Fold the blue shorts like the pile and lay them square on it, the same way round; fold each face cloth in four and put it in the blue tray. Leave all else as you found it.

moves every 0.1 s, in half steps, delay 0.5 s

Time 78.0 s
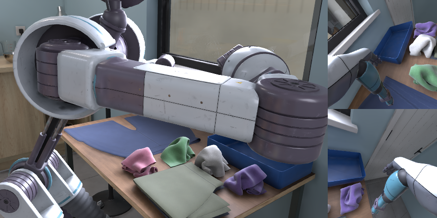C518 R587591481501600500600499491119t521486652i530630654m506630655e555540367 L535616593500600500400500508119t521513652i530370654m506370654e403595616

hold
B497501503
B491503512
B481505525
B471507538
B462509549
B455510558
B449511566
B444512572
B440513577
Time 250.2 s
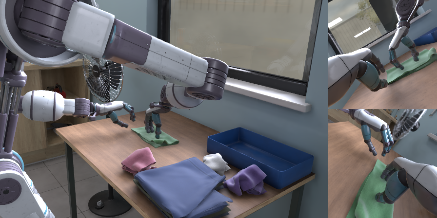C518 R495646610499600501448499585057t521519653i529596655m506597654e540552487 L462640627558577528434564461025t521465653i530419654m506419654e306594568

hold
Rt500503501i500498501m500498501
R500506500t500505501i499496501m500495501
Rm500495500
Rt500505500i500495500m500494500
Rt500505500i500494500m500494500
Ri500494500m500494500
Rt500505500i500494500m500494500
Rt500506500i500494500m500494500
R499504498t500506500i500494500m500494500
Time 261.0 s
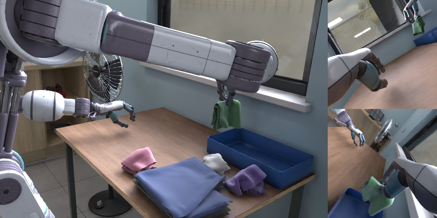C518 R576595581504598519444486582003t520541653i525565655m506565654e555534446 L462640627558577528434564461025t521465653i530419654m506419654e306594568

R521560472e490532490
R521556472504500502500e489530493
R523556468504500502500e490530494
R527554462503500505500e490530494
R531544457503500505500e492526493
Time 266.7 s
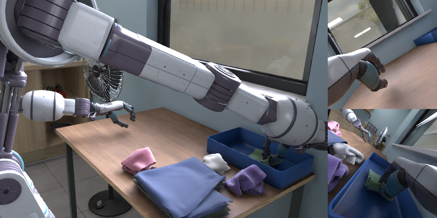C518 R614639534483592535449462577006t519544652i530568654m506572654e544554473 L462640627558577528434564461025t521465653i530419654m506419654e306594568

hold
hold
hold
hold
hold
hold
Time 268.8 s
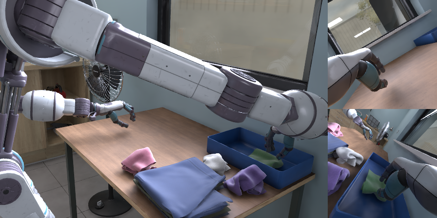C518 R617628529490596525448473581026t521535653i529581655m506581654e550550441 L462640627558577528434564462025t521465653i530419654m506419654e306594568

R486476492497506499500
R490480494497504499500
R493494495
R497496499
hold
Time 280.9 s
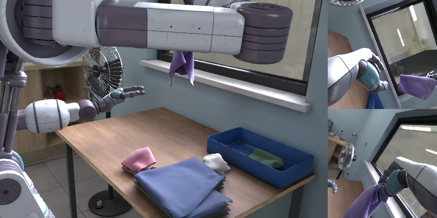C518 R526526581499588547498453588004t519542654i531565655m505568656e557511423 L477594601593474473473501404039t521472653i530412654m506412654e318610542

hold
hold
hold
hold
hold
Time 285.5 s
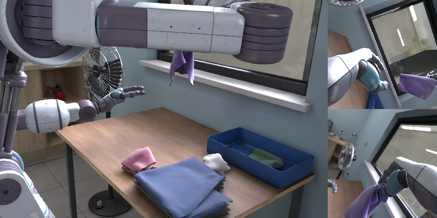C518 R526526581499588547498453588004t519542654i531565655m505568656e557511423 L477594601593474473473501404039t521472653i530412654m506412654e318610542

hold
hold
hold
hold
hold
hold
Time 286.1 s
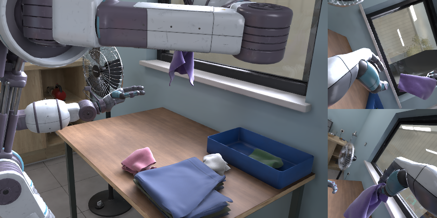C518 R526526581499588547498453588004t519542654i531565655m505568656e557511423 L477594601593474473473501404039t521472653i530412654m506412654e318610542

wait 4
Le494492513
hold
Le491490521
Le488490523
Le489490525
Le491490524
Le490490527
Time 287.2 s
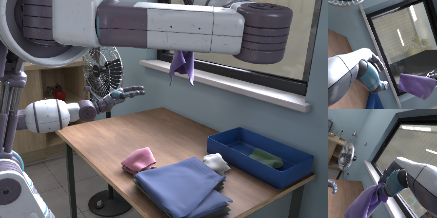C518 R526526581499588547498453588004t519542654i531565655m505568656e557511423 L477594601593474473472500404039t521472653i530412654m506412654e318610543

Le490488527
Le489486529
Le489484534
L498504501498500501500e488482536
Le489480541
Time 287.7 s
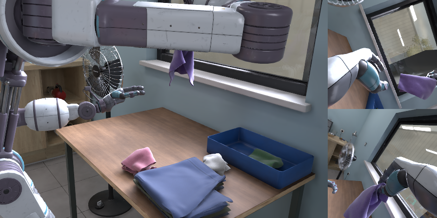C518 R526526581499588547498453588004t519542654i531565655m505568656e557511423 L477594601593474473472501404039t521472653i530412654m506412654e315607549

L500498500e490478547
Le491474553
Le492470560
Le494466566
Le496462569
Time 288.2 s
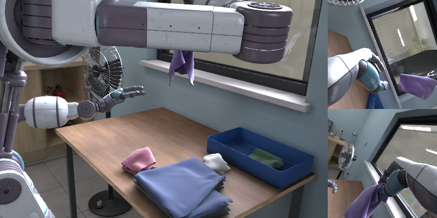C518 R526526581499588547498453588004t519542654i531565655m505568656e557511423 L477594601593474473472500404039t521472653i530412654m506412654e313604557

L500502500e500458573
Le505454578
R500502500498502501500 L503502501e509460568
R502502503498506501500 L510502501501498497500e514488533
R503502505500512500500 L516502500500494496500e521518497
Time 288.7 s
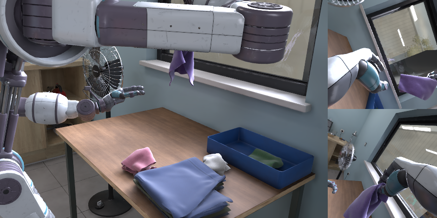C518 R526526581499588547498453588004t519542654i531565655m505568656e557511423 L477594601593474474473500404039t521472653i530412654m506412654e310596571

R505504509500518500500 L525502500501492493500e529540474
R506504510500520500500 L531500501500488491500e539550467
R506502515501524497500 L536500503499486487500e548556463
R509506516501528497500 L539504503499486487500
R507504517499530498500 L541502504499486487500
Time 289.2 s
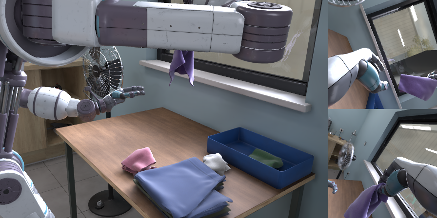C518 R527526581500588547500453588004t519542654i531565655m505568656e557511423 L477594602593473474473501404039t521472653i530412654m506412654e312588587

R507504517500528500500 L541504504499484487500
R505504518500528500500 L541506504499484487500
R507506517499530498500 L541504504499484487500
R507502517501530497500 L541502504499484487500
R507504517501530497500e499500551 L540504502499484487500
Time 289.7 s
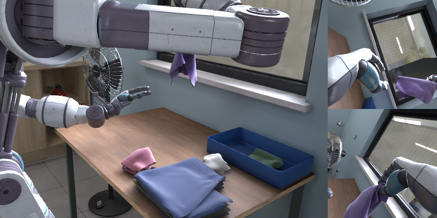C518 R529527584509588546517453587004t518542654i531565655m505568656e558514429 L486594602592464484484502401039t521472653i530412654m506412654e323600579

R507506517499528498500e498496554 L541502504499484487500
R508504518499528498500e498496557 L541502504499486487500
R508506518499530498500i499493498 L541504504499486487500
R508506518499530498500 L541502504500484488500
R506506519499528498500m501494497 L543504503499484489500
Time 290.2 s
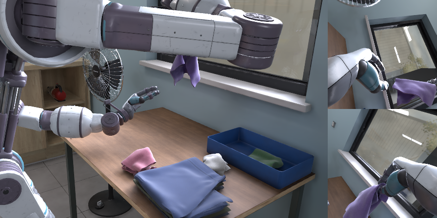C518 R531528588520588542539453579004t517542654i531564655m505568656e558517441 L496595604588453497498503400039t521472653i530412654m506412654e340613569

R507506517499528498500i499493497 L543504503498484488500
R506504515499526498500t505513497 L540502502499486487500
R506504515497524499500e490490552 L533502502500488488500
R505502513497520499500 L527502503500490491500
R503500510499514498500 L520500503499494494500
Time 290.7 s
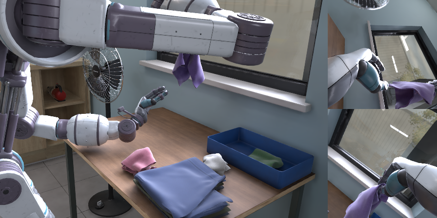C518 R534530593530588536558453567004t517542654i530564655m505568656e557517455 L507595606581442508512503401039t521472653i530412654m506412654e359620561

L510502501499496498500
hold
R499500498
hold
hold
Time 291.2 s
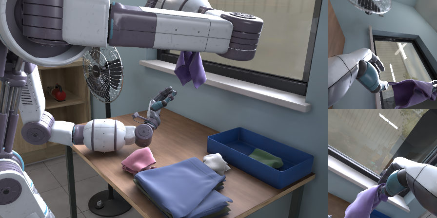C518 R536531596537589528571454553004t517542654i530563655m506568656e555517468 L516595607573434518524500403039t521472653i530412654m506412654e377623555

hold
hold
hold
hold
hold
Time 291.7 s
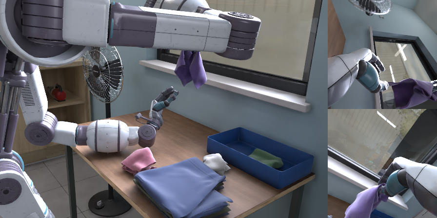C518 R536531597538588527572453551004t516542654i530563655m506568656e554517470 L517595607572433519526500403039t521472653i530412654m506412654e379623554

hold
hold
hold
hold
hold
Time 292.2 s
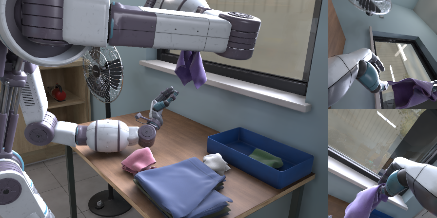C518 R536531597538588527572453551004t516542654i530563655m506568656e554517470 L517595607572433519526500403039t521472653i530412654m506412654e379623554

hold
hold
hold
hold
hold
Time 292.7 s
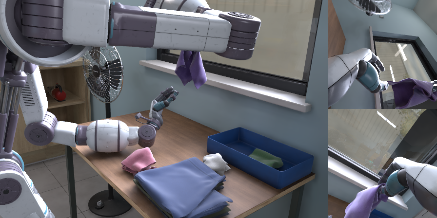C518 R536531597538588527572453551004t516542654i530563655m506568656e554517470 L517595607572433519526500403039t521472653i530412654m506412654e379623554

hold
L505494502
L511488503500498500500
L518482504
L521482504500496500500
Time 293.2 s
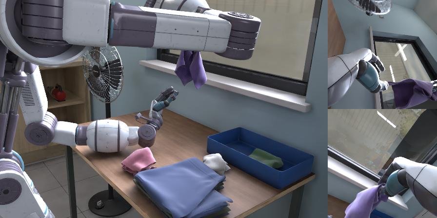C518 R536531597538588527572453551004t516542654i530563655m506568656e554517470 L517595607572433519526500403039t521472653i530412654m506412654e379623554

L525476504500496500500
L528474505500494500500e532498500
L529472507500494500500
L526474506500496500500
L526474506500496500500
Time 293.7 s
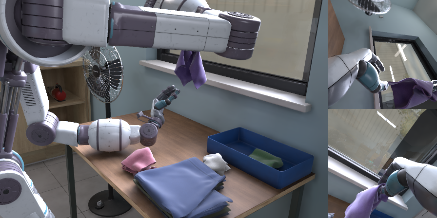C518 R536531597538588527572453551004t516542654i530563655m506568656e554517470 L520593608572433520527500404039t521472653i530412654m506412654e382623554

R500498500 L524476505500496500500
L518482504500496500500
L513488502
L507492501
L503498501
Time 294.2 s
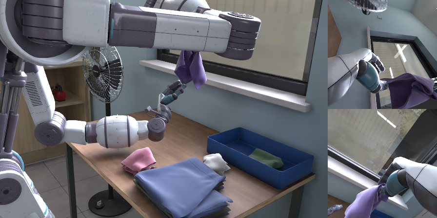C518 R536531597538588527572453551004t516542654i530563655m506568656e554517470 L527586609571433523531500405039t521472653i530412654m506412654e390622554

hold
hold
hold
hold
L500496500500498500500t500498500i500501500m500501500e500498509
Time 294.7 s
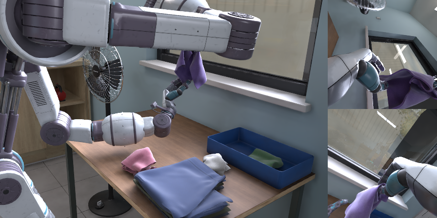C518 R536531597538588527572453551004t516542654i530563655m506568656e554517470 L531582610570433525533500406039t521472653i530412654m506412654e396622553

L500494500t500494500i500504500m500504500e500496516
Le501496513
Lt500496500i500504500m500504500
Lt500496500i500504500m500504500
Li500504500m500504500
Lt500497500i500504500m500504500
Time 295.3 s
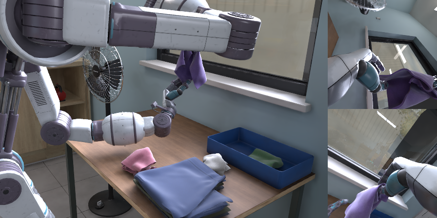C518 R536531597538588527572453551004t516542654i530563655m506568656e554517470 L531582610570433525534500406037t521471653i530413654m506413654e396622554

Lt500496500i500504500m500504500
Lt500496500i500504500m500504500
Lt500496500i500504500m500504500
Lt500496500i500504500m500504500
Lt500496500i500504500m500504500
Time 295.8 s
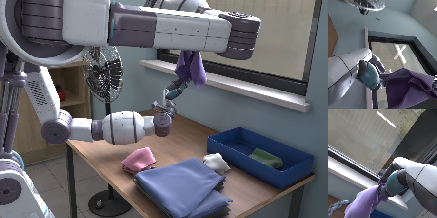C518 R536531597538588527572453551004t516542654i530563655m506568656e554517470 L531581610570433525534500406023t521464653i530420654m506420654e396621555

Lt500496500i500504500m500504500
Lt500496500i500505500m500504500
Lt500496500i500505500m500504500
Lt499496500i500505500m500504500
Lt499495500i500505500m500505500
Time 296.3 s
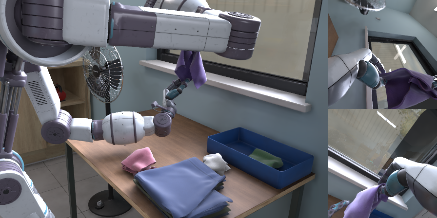C518 R536531597538588527572453551004t516542654i530563655m506568656e554517470 L531581610570433525534500406011t522458653i530426654m506426654e396621555

Lt500494499i500507499m500505500
Lt500497499i500508499m500505500
Li500504499m500506500
Lt501490498i500506498m500502499
Lt501484496i499508497m500502498
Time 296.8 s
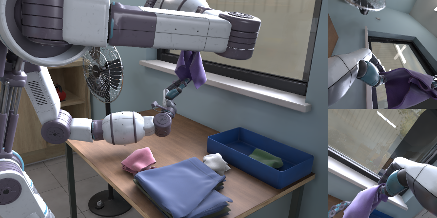C518 R536531597538588527572453551004t516542654i530563655m506568656e554517470 L531581610570433525534500406001t522454654i530431655m506432654e396621555

Lt501481494i499511496m500503497
hold
hold
hold
Lm501504498
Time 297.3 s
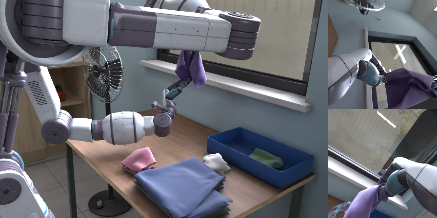C518 R536531597538588527572453551004t516542654i530563655m506568656e554517470 L531581610570433525534500406000t521455655i530434656m506436655e396621555

hold
hold
hold
hold
hold
